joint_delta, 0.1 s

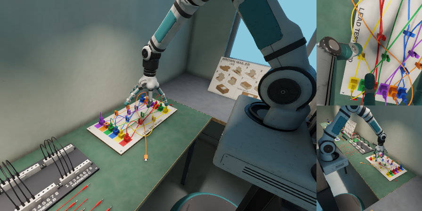R joints 10 35 108 8 39 27, 563 -68 923, -1 9 -100, 73 -69 -7, 101, tips 0 -30 146, 112 -36 129, 68 93 131, -17 25 146, -96 -31 141. Torso joints 735. Base. Camera 162 532 1367, 41 -74 -54, -85 -52 7

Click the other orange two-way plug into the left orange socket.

R449475555481480434500i499501501m501502498r500500500l500500500
